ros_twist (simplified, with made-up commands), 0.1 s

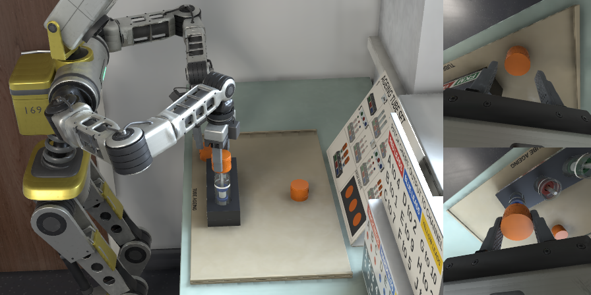R 415 -250 181, -1 0 -100, 31 95 0, 47. L 379 23 73, 8 -6 -100, 59 81 0, 66. Base. Camera 408 -1763 1214, 0 84 -55, 100 -3 -3

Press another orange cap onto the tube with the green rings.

right_twist: {linear: {x: 0.001, y: 0.001, z: -0.120}, angular: {x: 0.00, y: 0.00, z: 0.00}}
right_gripper: {position: 0.034}
left_twist: {linear: {x: -0.003, y: 0.004, z: -0.072}, angular: {x: 0.00, y: 0.00, z: 0.00}}
left_gripper: {position: 0.066}
cmd_vel: {linear: {x: 0.000, y: 0.000}, angular: {z: 0.00}}
